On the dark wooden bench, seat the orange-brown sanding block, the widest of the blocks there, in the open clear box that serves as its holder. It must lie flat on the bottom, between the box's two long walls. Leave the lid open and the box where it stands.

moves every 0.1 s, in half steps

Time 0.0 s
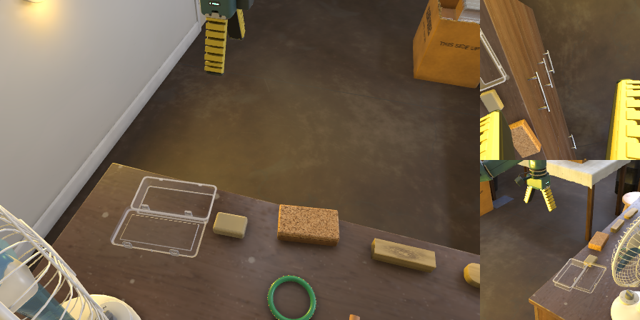C549 R493585388500600500530500595092e467550454

hold
B500497503
B500488511
B500476521
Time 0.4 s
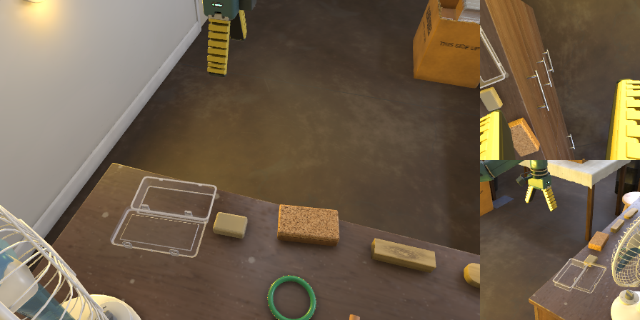C549 R494585387500600500529500596091e467550453

B499464531
B498454540
B496446547
B494440553
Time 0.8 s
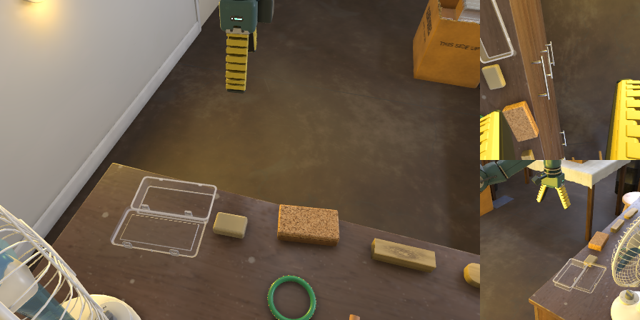C549 R501585374500600500516500599091e466550439

B491436556
B488436557
B486438556
B485442553
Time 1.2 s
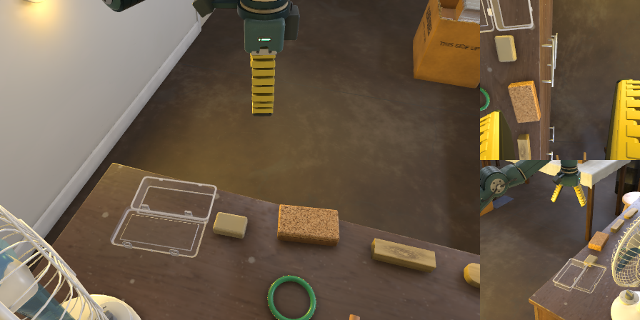C549 R507585362500600500501500600091e463550418

B484448548
B484457541
B486467533
B490478523
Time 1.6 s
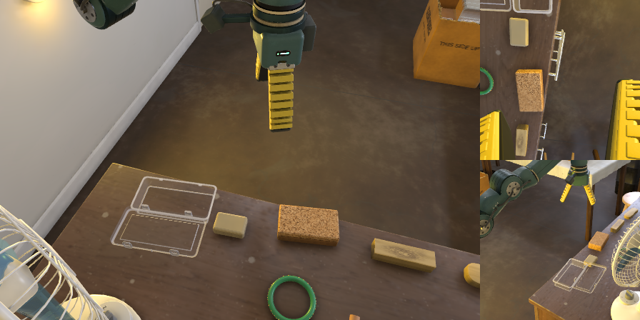C549 R512585353500600500488500599091e461550404

B496491512
hold
hold
hold
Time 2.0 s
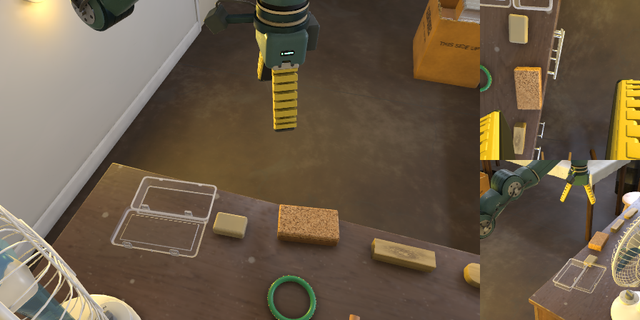C549 R512585354500600500486500599091e461550403

hold
hold
R509520486500504500500
R517542470500510500500
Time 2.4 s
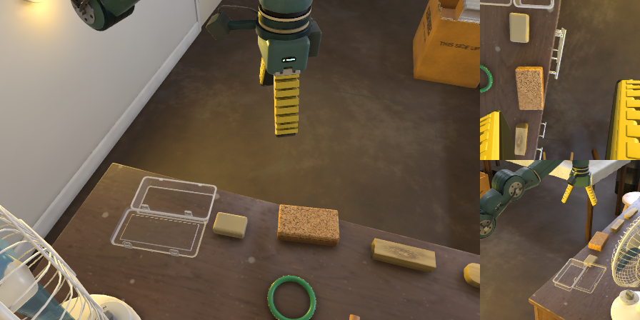C549 R514588352500600500488500599091e461550402

R526564454500514500500
R532578445500516500500
R535586442498518499500
R534588444499520497500
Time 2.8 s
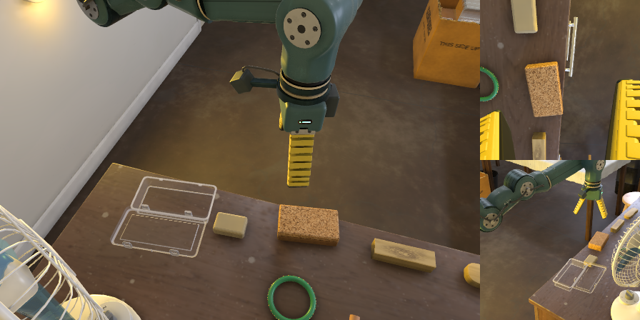C549 R520604340499600501501499600091e468552395

R530592451499518497500
R526590456496518499500
R519576471496514499500
R512556483499510497500
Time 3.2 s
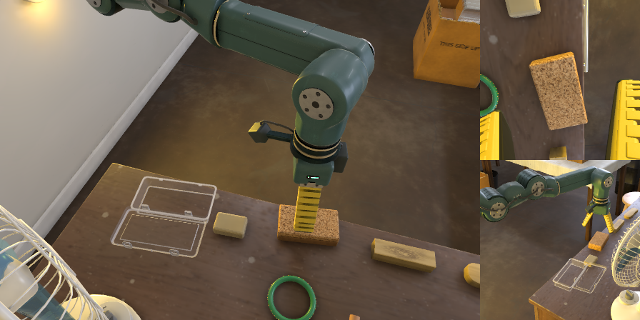C549 R525621333499600501512500599092e475553388

R505530491499506497500
hold
hold
hold
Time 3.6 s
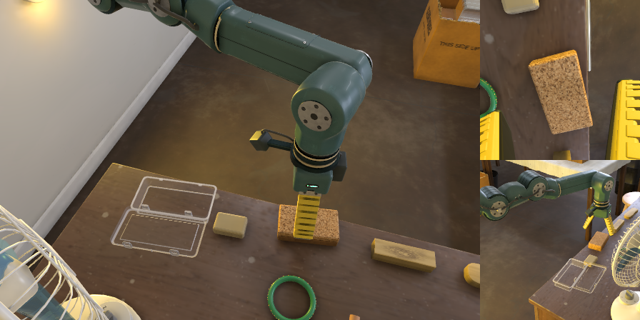C549 R525624332500600500514500599091e476555387

hold
R503520499500500500488
R503542499
R502550501
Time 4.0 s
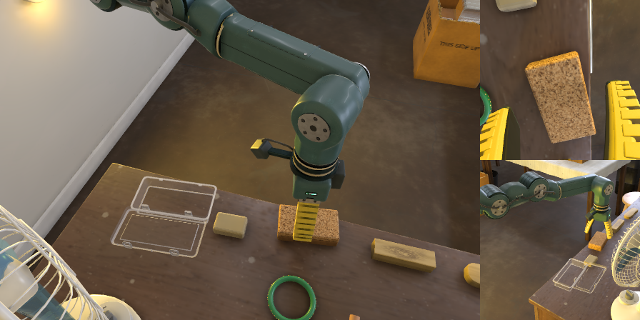C549 R525630332499600501514500599080e476556386

R502542501
R502534501
R501524498
R501514498
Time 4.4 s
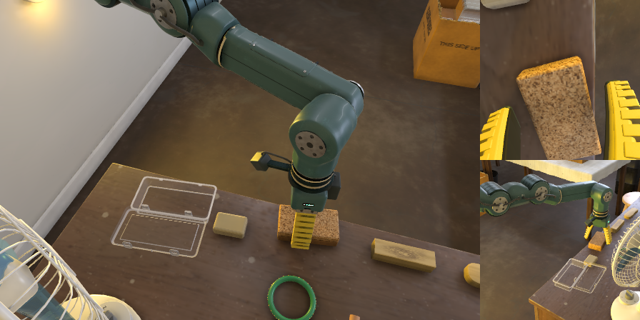C549 R526637332499600500514500599080e477559385

Re493536508
R500500500e490534509
R499500502500500500470e490528509
hold
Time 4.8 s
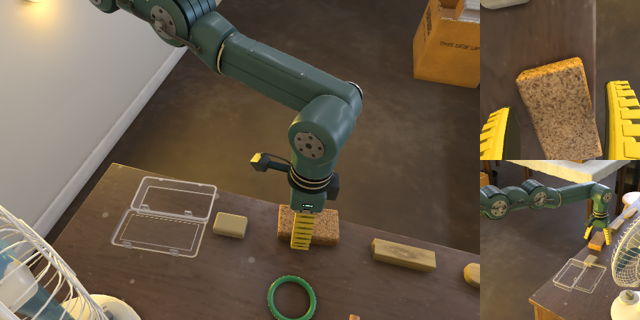C549 R526637332500600500514500599078e476563386

hold
hold
hold
hold
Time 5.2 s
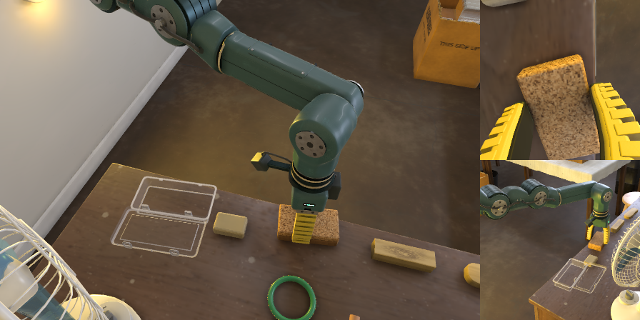C549 R526637332500600500514500599058e476563386

hold
hold
R498488499500500500494
R498470499
R498446499
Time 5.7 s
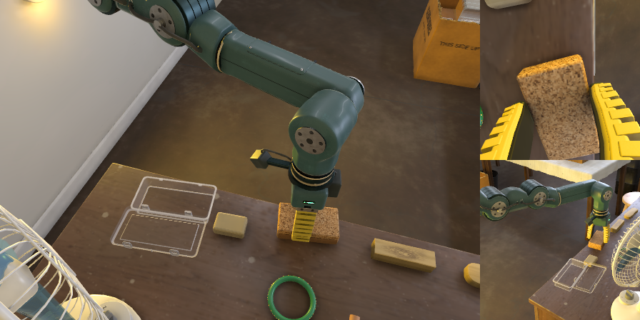C549 R526634332500600500514500599057e476563387

R492434504
R468438512500502500500
R442452522
R417472531501502503500
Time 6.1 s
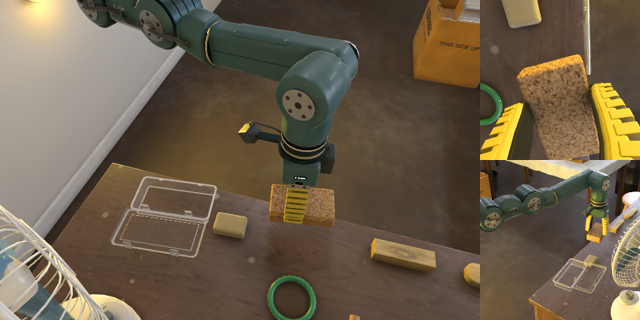C549 R519621335501600499515501599057e469568391

R408488534501504503500
R400500537
R398502537504502501500e427542538
R403502534504502501500
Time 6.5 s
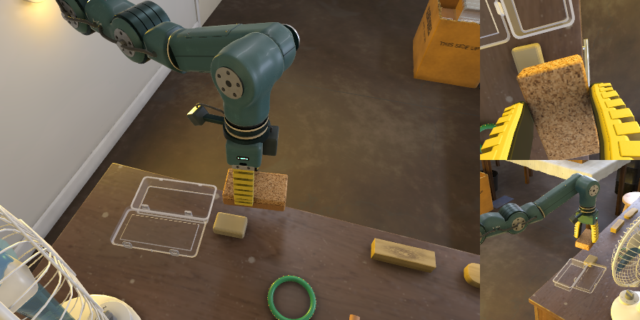C549 R501619341501600499517501599057e453580399

R409502532501502503500
R422504528501502503500
R442500522
R469500510
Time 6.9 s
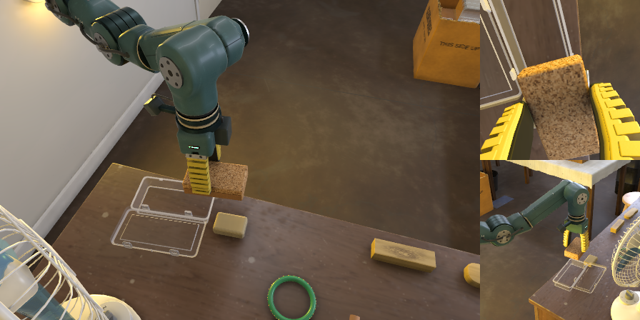C549 R482619348501600500518500598057e441585406

R488500504
hold
hold
R477500498
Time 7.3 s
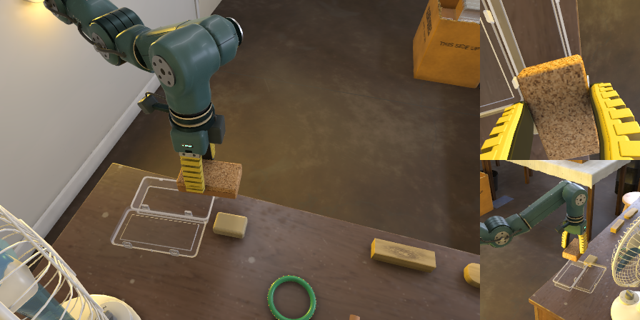C549 R481619348500600500518500598057e440585407

R452500498
R435504499
R432510500
R441518499
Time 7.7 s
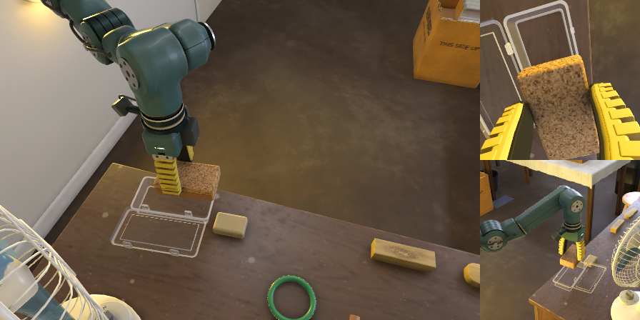C549 R468620348501600500518500598057e434587410

R452528498
R473538499
R487542500
R498538499
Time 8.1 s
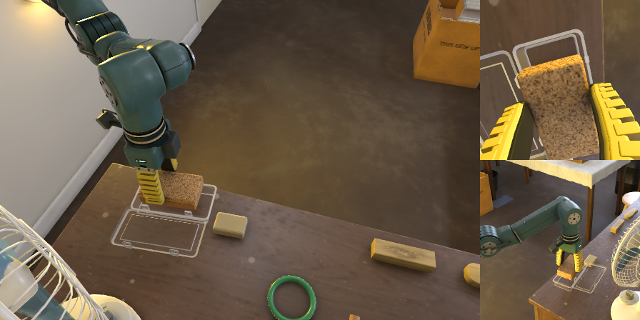C549 R462628348500600500518500598057e430590412

R500534500
R500526500
R499520502
hold
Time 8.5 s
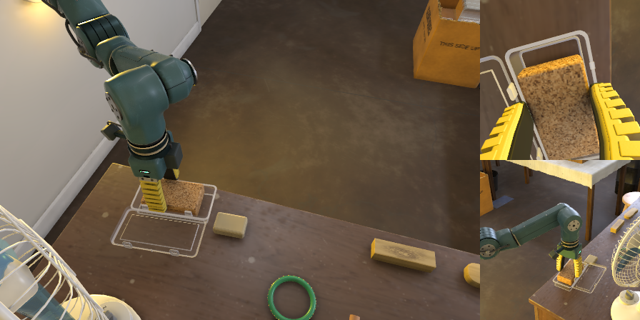C549 R461634348500600500518500598057e429591413

hold
hold
hold
R500500500500498500512
hold
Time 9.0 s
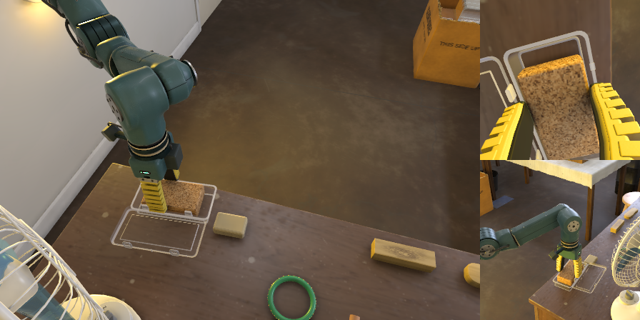C549 R461634348500600500518500598058e429591413

R500500500500500500500
hold
R500498500
R500480500
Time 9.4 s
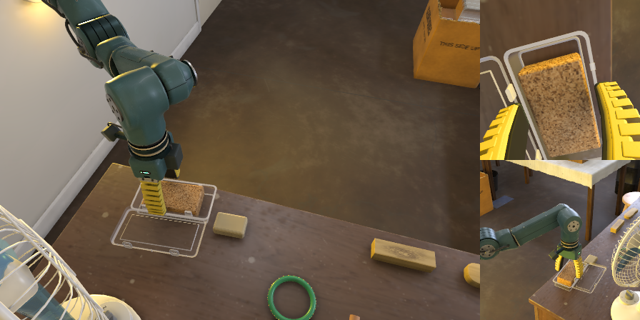C549 R461634348500600500518500598067e429591413

R500458500500500500525
R501436498
R500424500
R500430500
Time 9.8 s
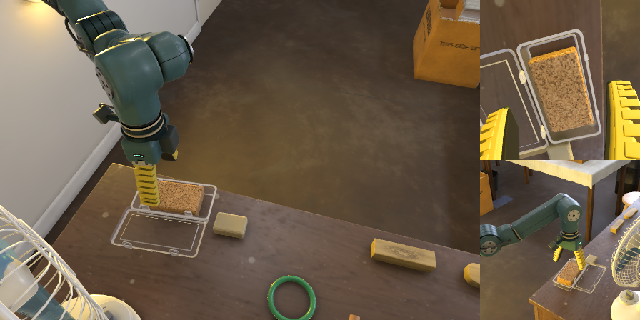C549 R461621347500600500518500598088e430587412

R500448500
R500472500
R500490500
hold
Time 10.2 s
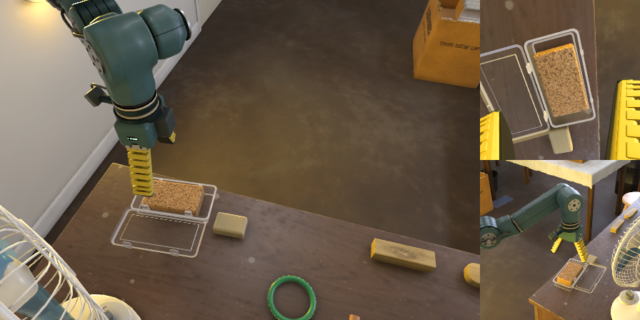C549 R461614348500600500518500598092e431581411

hold
hold
hold
hold
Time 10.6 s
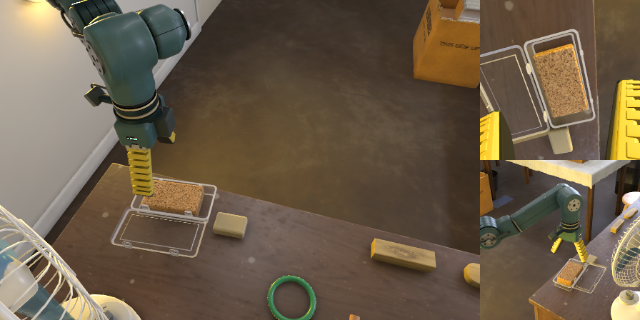C549 R461614348500600500518500598092e431581411

hold
hold
hold
hold
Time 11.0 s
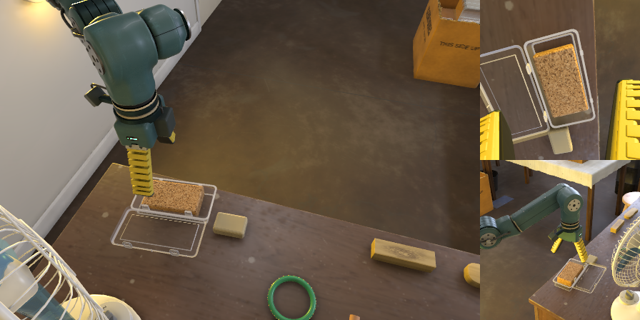C549 R461614348500600500518500598092e431581411

done
